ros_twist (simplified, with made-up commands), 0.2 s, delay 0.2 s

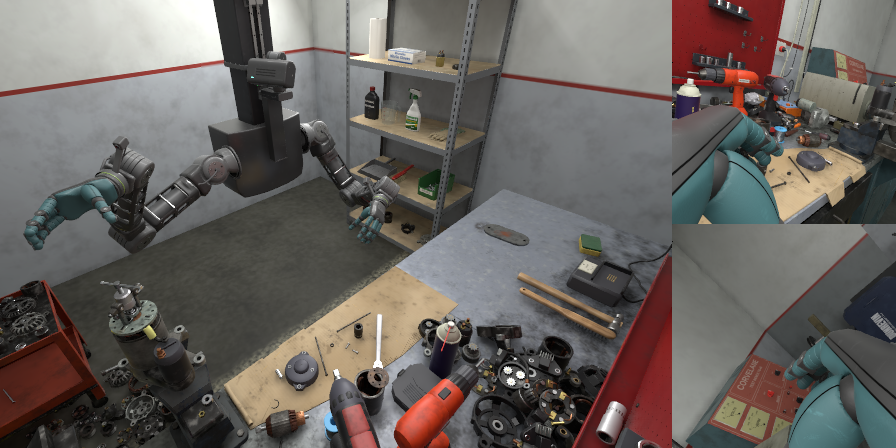R 464 -700 1431, 94 -29 -15, -29 -96 6, 96, tips 15 -12 123, 21 106 124, 4 106 125, -13 107 122. L 507 5 1073, -23 -76 -60, -82 48 -29, 96, tips 15 12 123, 21 -106 124, 4 -106 125, -13 -107 122. Base. Camera 1157 -728 1768, -59 58 -56, 71 70 -2

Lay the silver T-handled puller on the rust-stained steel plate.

right_twist: {linear: {x: -0.089, y: 0.112, z: -0.183}, angular: {x: 0.21, y: 0.34, z: -0.27}}
right_gripper: {position: 0.096}
right_thumb: {thumb_x: 0.000, thumb_y: 0.000, thumb_z: 0.000}
right_index: {index_x: 0.000, index_y: 0.000, index_z: 0.000}
right_middle: {middle_x: 0.000, middle_y: 0.000, middle_z: 0.000}
right_ring: {ring_x: 0.000, ring_y: 0.000, ring_z: 0.000}
left_twist: {linear: {x: 0.000, y: 0.000, z: 0.000}, angular: {x: 0.00, y: 0.00, z: 0.00}}
left_gripper: {position: 0.096}
left_thumb: {thumb_x: 0.000, thumb_y: 0.000, thumb_z: 0.000}
left_index: {index_x: 0.000, index_y: 0.000, index_z: 0.000}
left_middle: {middle_x: 0.000, middle_y: 0.000, middle_z: 0.000}
left_ring: {ring_x: 0.000, ring_y: 0.000, ring_z: 0.000}
cmd_vel: {linear: {x: 0.000, y: 0.000}, angular: {z: 0.00}}
